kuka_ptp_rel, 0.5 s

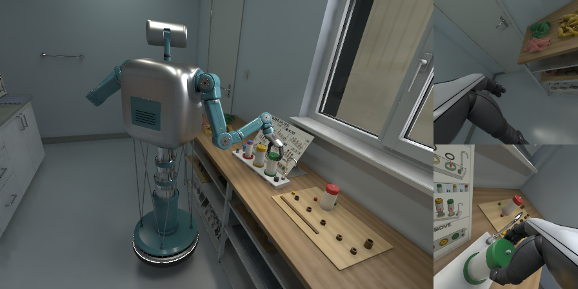R joints -5 17 48 110 -19 -105 67, 178 -619 148, 0 0 -100, -50 -87 0, 52, tips 14 14 125, 24 81 126, 6 80 125. L joints -22 47 46 125 62 -83 1, 329 482 282, 0 0 -100, -100 0 0, 96, tips 15 12 123, 21 -106 124, 4 -106 125. Torso joints 428. Base. Camera -1023 -697 741, 85 31 -43, 38 -92 8

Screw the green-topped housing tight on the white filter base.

R: PTP_REL {A1 1.96, A2 0.21, A3 -0.04, A4 -1.62, A5 -2.04, A6 -1.88, A7 2.21}
R: GRIP(37.1)
L: PTP_REL {A1 0.12, A2 0.14, A3 -0.18, A4 -0.12, A5 -0.03, A6 0.04, A7 0.08}
